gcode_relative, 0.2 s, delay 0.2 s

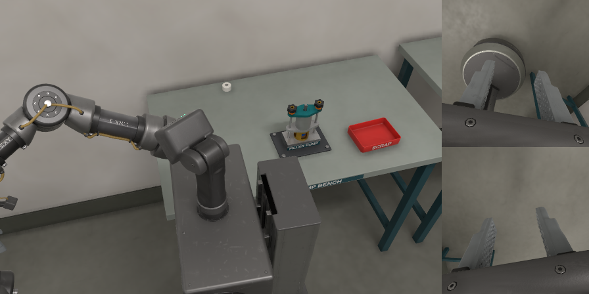R 610 -137 234, 0 0 -100, -36 93 0, 48. L 506 150 234, 0 0 -100, 42 -91 0, 48. Base. Camera 86 489 1172, -8 -66 -74, -99 16 -4

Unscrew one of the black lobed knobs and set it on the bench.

M100 (base) -57.7 -0.1 0.2
